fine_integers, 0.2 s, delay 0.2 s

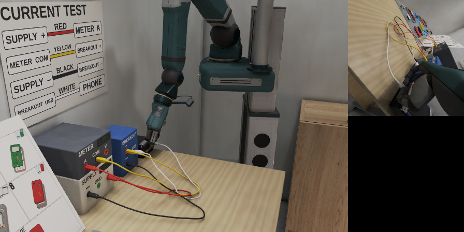R 304 343 862, 24 -14 -96, 23 97 -9, 1, tips 19 35 107, 22 57 108, 6 45 63. Base. Camera 125 1372 1330, 9 -94 -33, -99 -10 0
30352,34349,86179,3196,28625,-1687,100,1874,3523,10676,2223,5732,10805,612,4516,6256,0,0,0

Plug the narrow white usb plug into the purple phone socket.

31041,34414,86149,3196,28564,-1663,0,1982,5246,9591,2187,4220,9720,613,4514,6267,-7,0,6
